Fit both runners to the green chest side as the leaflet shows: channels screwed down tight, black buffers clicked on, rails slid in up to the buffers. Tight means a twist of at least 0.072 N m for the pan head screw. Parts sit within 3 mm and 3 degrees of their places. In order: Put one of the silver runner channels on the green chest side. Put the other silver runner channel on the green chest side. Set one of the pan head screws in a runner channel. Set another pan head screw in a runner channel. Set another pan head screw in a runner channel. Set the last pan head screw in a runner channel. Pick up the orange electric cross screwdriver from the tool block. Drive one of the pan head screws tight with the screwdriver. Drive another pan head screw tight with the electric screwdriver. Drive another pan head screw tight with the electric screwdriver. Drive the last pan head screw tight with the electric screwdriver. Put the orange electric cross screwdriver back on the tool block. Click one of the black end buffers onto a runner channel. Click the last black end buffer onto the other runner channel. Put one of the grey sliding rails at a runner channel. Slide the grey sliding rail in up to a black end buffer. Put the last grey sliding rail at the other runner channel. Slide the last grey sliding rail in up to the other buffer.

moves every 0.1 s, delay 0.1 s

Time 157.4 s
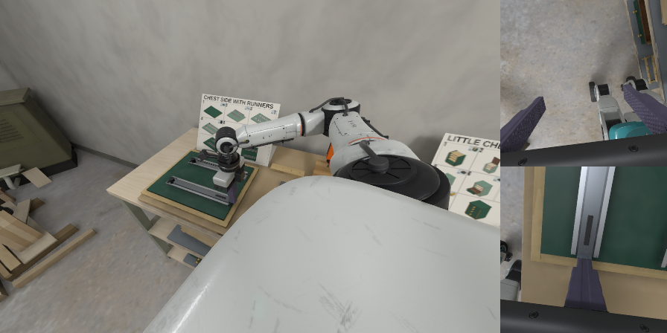C541 R484629348500600500538500592000e557547352 L414555213500600500553500585128e406514143 E442541

R496500501
hold
hold
hold
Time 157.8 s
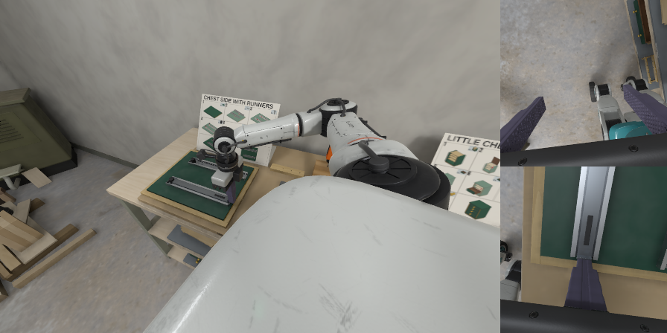C541 R483629348501600500538500592000e557548352 L414555213500600500553500585128e406514143 E442541

hold
hold
R503497500500500501540
R509494498500500501540
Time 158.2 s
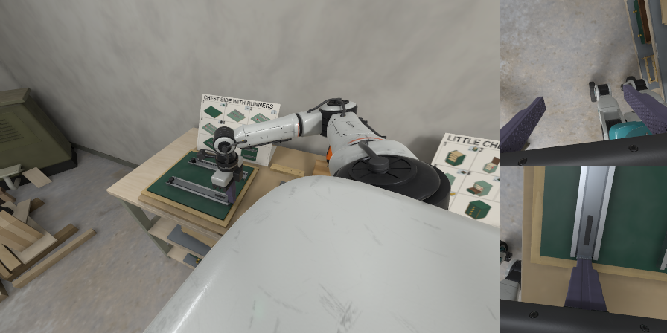C541 R484629348500600500538500592000e558547352 L414555213500600500553500585128e406514143 E442541

R522492497500500500540
R534491500500500500540
R543495508500500500521
R548499516
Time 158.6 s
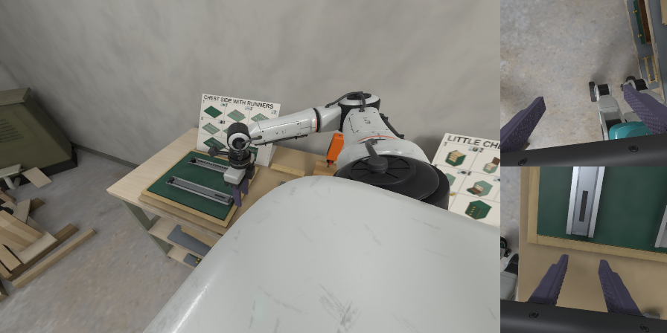C541 R498625349500600500538500592053e571541347 L414555213500600500553500585128e406514143 E442541

R550501519
R550501519e536479476
R551501519
R550500520
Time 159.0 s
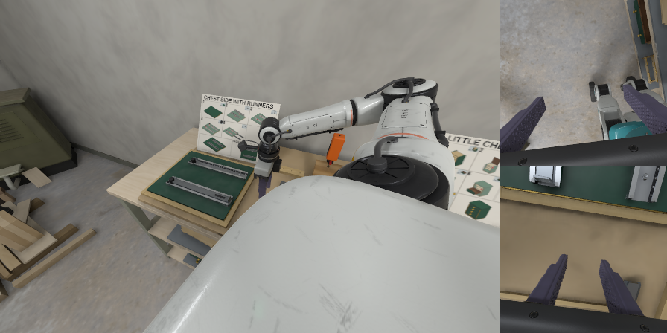C541 R520626358500600500538500592053e587531336 L414555213500600500553500585128e406514143 E442541

R550501519
R549501519
R545500518e515491481
R538500515
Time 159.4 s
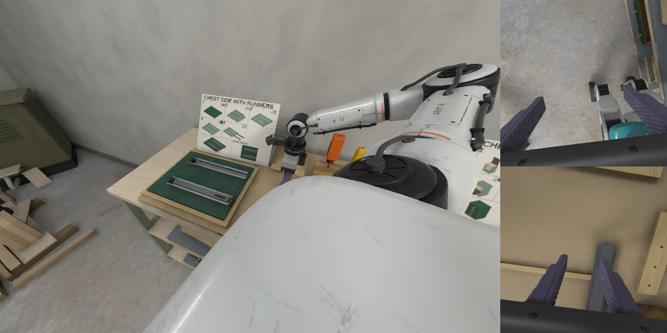C541 R542626366500600500538500592053e596524327 L414555213500600500553500585128e406514143 E442541

R527501510
R516500506
R507500503
R502500501
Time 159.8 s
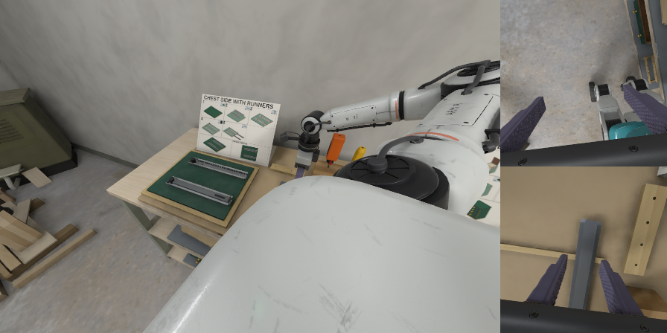C541 R550626369500600500538500592053e598523324 L414555213500600500553500585128e406514143 E442541

hold
hold
R504502498
R511505496
R520509493
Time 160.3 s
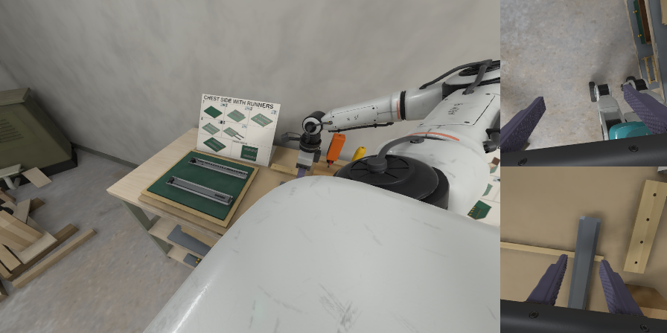C541 R552627369500600500538500592053e598522322 L414555213500600500553500585128e406514143 E442541

R527512491
R526516491
R521518493e504501494
R511516496e502505499
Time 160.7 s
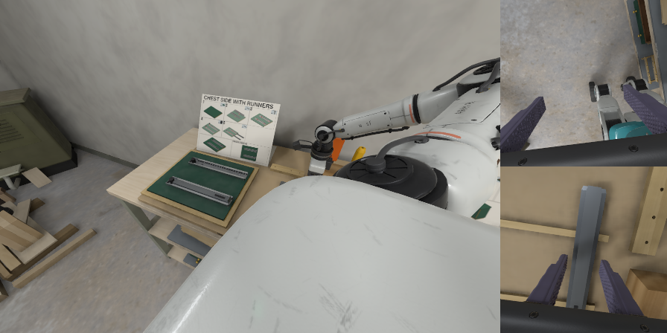C541 R563634365500600500538500592053e600521319 L414555213500600500553500585128e406514143 E442541

R503512498
R501507500
hold
hold
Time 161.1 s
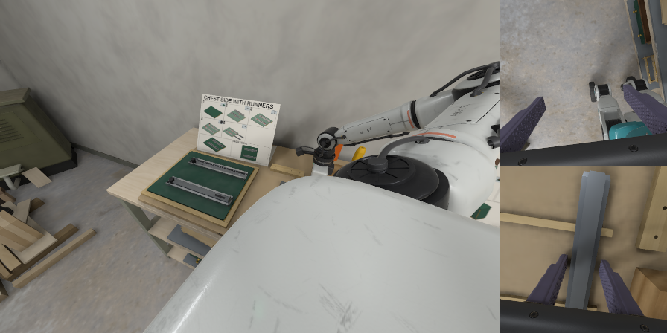C541 R564638365500600500538500592053e600522320 L414555213500600500553500585128e406514143 E442541

hold
R499500500500500500460
R500500500500500500460
R500500500500500500460
R500500500500500500462
hold
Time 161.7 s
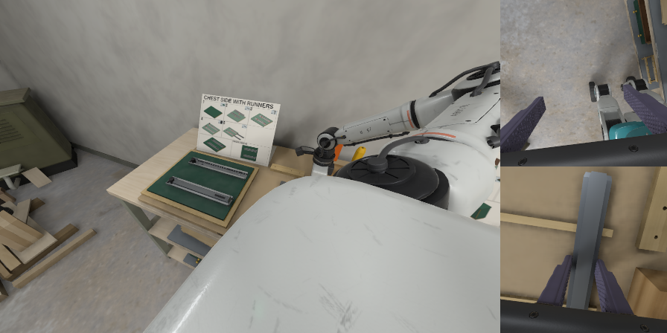C541 R564638365500600500538500592037e600522320 L414555213500600500553500585128e406514143 E442541

hold
R500497499
R500493499
R498486500
R493479501
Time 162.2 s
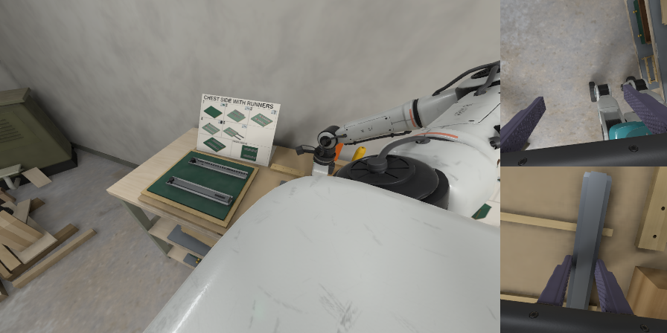C541 R563634364500600500538500592037e601521318 L414555213500600500553500585128e406514143 E442541

R482481501
R467492502
R456500503
R454503504e484516526
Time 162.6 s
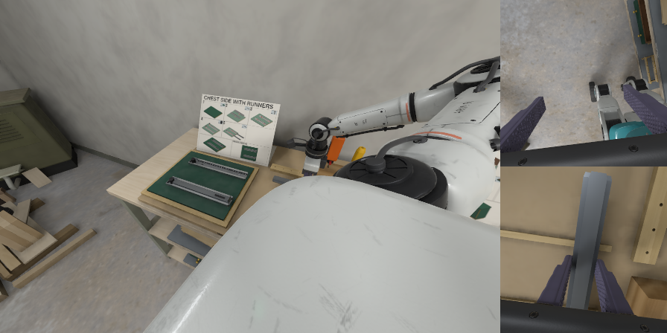C541 R548630365500600500538500592037e598522323 L414555213500600500553500585128e406514143 E442541

R458504504e484518524
R464505506
R471505507
R478503507
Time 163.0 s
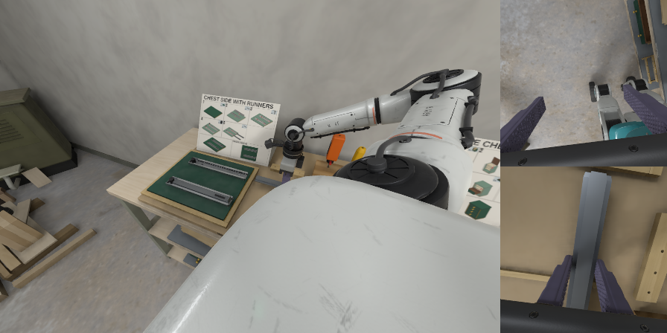C541 R534632368500600500538500592037e590529333 L414555213500600500553500585128e406514143 E442541

R483501507
R488500505
R493500503
R497499502
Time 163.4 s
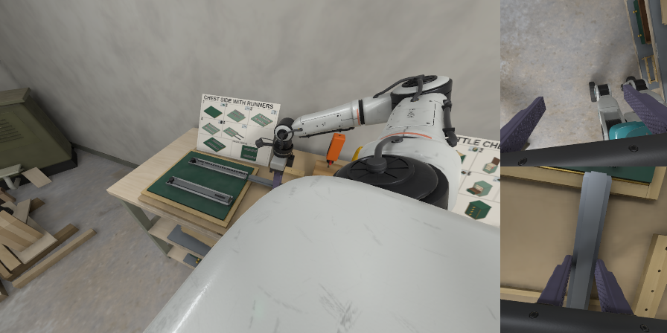C541 R528633370500600500538500592037e587531337 L414555213500600500553500585128e406514143 E442541

hold
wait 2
R499500500
R497500501
R496500502
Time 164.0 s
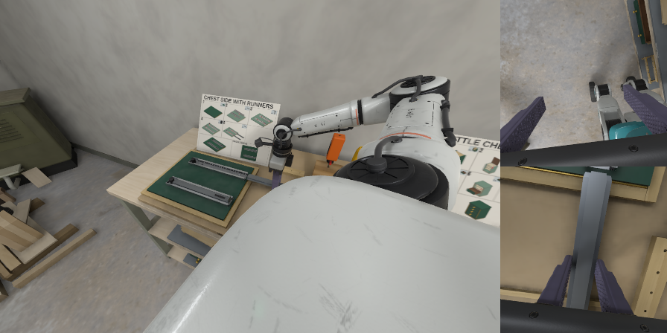C541 R528633370500600500538500592037e586532337 L414555213500600500553500585128e406514143 E442541

R496500502
R496500501
R496499502
R496499502
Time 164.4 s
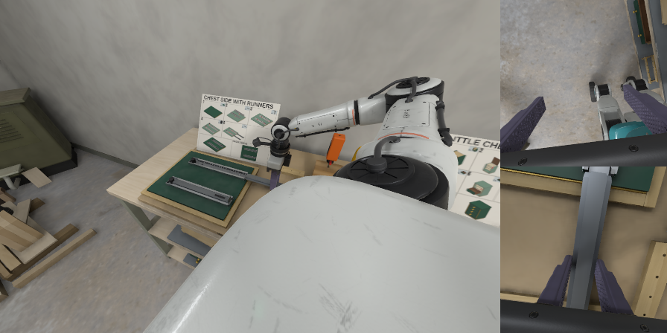C541 R526633371500600500538500592037e585533338 L414555213500600500553500585128e406514143 E442541

R496500501
R496500502
R496499502
R497499501
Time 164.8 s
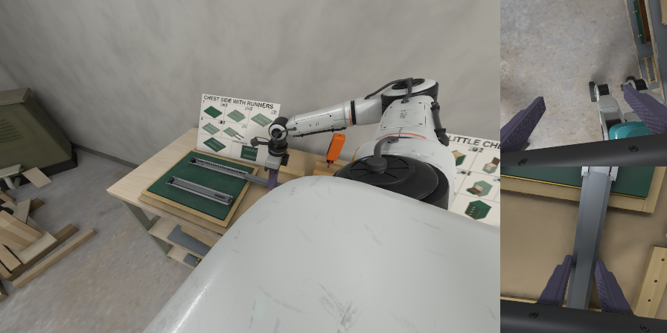C541 R524633372500600500538500592037e584533339 L414555213500600500553500585128e406514143 E442541

hold
R499500500
hold
hold
R496499502
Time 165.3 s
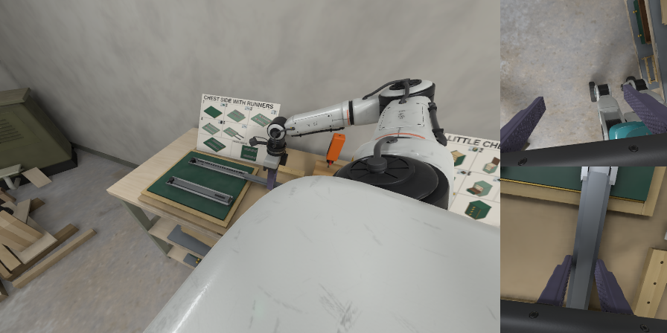C541 R523633372500600500538500592037e583534339 L414555213500600500553500585128e406514143 E442541

R490499504
R482500507
R476500510
R473499512
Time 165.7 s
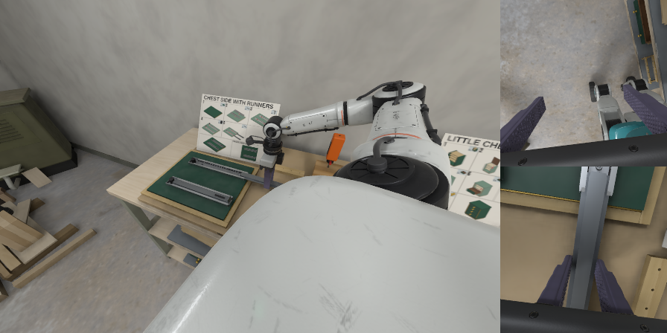C541 R517633374500600500538500592037e578537343 L414555213500600500553500585128e406514143 E442541

R472499512
R472500512
R473500511
R480499508
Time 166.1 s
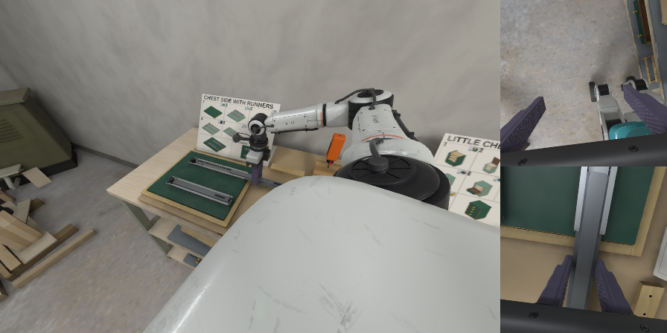C541 R504633380500600500538500592037e568542349 L414555213500600500553500585128e406514143 E442541

R488499505
R495500502
hold
R500499500
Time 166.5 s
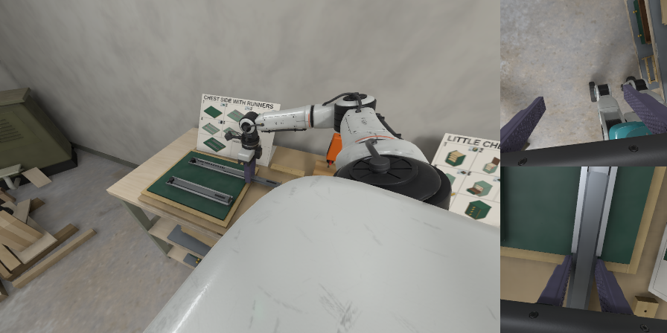C541 R500633382500600500538500592037e565544350 L414555213500600500553500585128e406514143 E442541

hold
R500500500500500500515
hold
hold
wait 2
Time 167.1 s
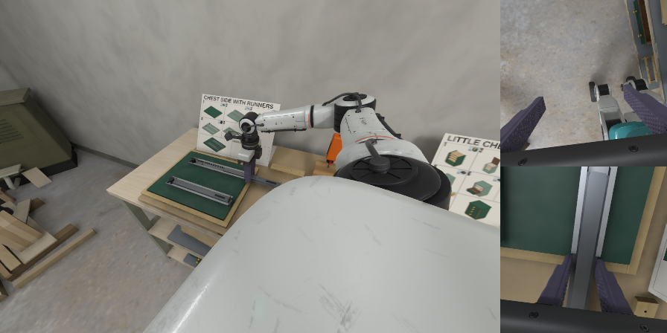C541 R500633382500600500538500592052e565544350 L414555213500600500553500585128e406514143 E442541

hold
R501500500
R505499498
R510499496
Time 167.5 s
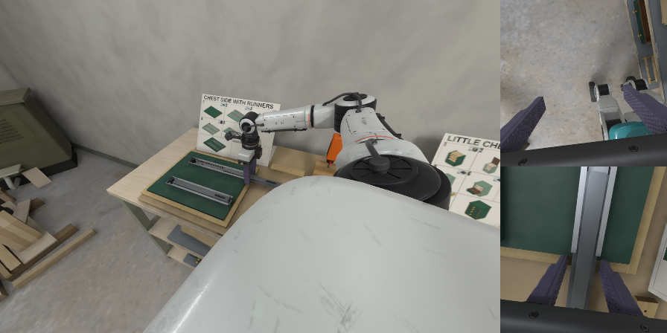C541 R501632381500600500538500592052e566543349 L414555213500600500553500585128e406514143 E442541

R519498492
R528498488
R535497485
R540496483
